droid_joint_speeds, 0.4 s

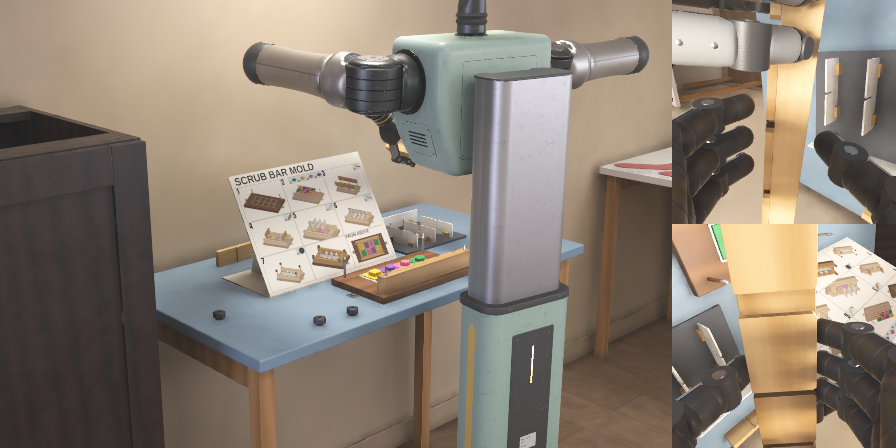R joints 105 85 -115 128 -46 26 50, 399 -214 1093, 5 72 -69, 0 69 72, 36, tips 0 -28 144, 23 26 146, 0 26 146, -23 26 146. L joints 93 14 -102 99 -34 5 86, 485 -199 1098, 0 -70 -71, 1 71 -70, 40, tips 0 30 145, 23 -28 147, 0 -28 147, -23 -28 147. Torso joints 846. Base. Camera -1496 1323 1638, 81 -52 -28, -54 -84 -1

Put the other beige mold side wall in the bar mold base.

[0.00, 0.00, 0.00, 0.00, 0.00, 0.00, 0.00, 0.83, 0.000, 0.000, 0.000, 0.000, 0.000, 0.000, 0.000, 0.003, 0.000, 0.000, 0.000, 0.000, 0.00, 0.00, 0.00, 0.01, 0.00, 0.00, 0.01, 0.75, 0.000, -0.015, 0.000, 0.000, 0.015, 0.000, 0.000, 0.015, 0.000, 0.000, 0.015, 0.000, 0.000, 0.000, 0.000, 0.000]
